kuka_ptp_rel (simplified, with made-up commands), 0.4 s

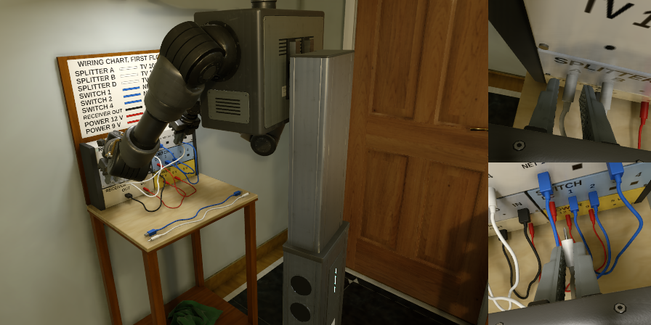R joints 18 6 -20 114 -34 -101 -116, 549 -167 240, 56 -11 -82, -19 -98 0, 11. L joints 39 2 -40 60 -17 -58 -135, 699 60 124, 56 -10 -82, -19 -98 -1, 24. Torso joints 921. Base. Camera -446 852 656, 52 -78 -35, -84 -55 -3

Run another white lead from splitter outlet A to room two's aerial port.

R: PTP_REL {A1 1.18, A2 -0.18, A3 -1.91, A4 -1.03, A5 -0.13, A6 -0.38, A7 1.89}
R: GRIP(0.0)
L: PTP_REL {A1 -1.99, A2 1.35, A3 2.50, A4 8.79, A5 -3.60, A6 -6.41, A7 1.74}
